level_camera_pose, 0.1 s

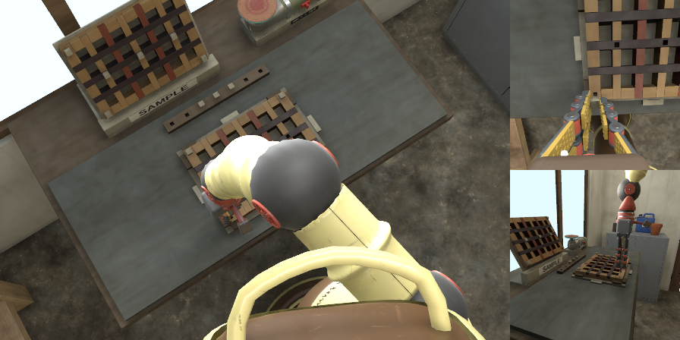R -75 1365 295, -1 100 -1, 84 1 54, 13. Camera 1479, -1 96 28, 100 1 0
R481841324499600499584501554013

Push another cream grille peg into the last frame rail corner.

R481842324499600499584501554000
